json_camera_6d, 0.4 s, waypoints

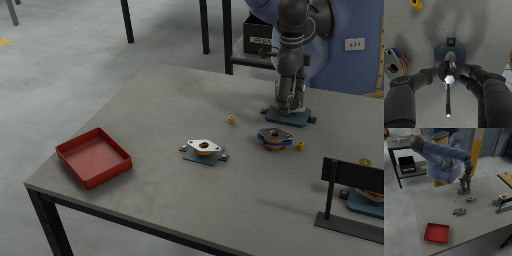R 268 -73 1272, 9 80 59, 42 -57 71, 47, tips 0 -34 177, 15 36 179, -15 35 179. Base. Camera 773, -8 -80 -59
{"arm": {"position": [0.268, -0.073, 1.272], "rotation": [-0.904, -0.188, 0.384, 0.419, -0.569, 0.707], "gripper": 0.047, "thumb": [0.000, -0.034, 0.177], "index": [0.015, 0.036, 0.179], "middle": [-0.015, 0.035, 0.179]}, "base": [0.000, 0.000, 0.000]}

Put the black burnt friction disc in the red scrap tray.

{"arm": {"position": [0.263, -0.107, 1.246], "rotation": [-0.904, -0.188, 0.384, 0.419, -0.569, 0.707], "gripper": 0.032, "thumb": [0.000, -0.020, 0.173], "index": [0.015, 0.026, 0.177], "middle": [-0.015, 0.025, 0.177]}, "base": [0.000, 0.000, 0.000]}
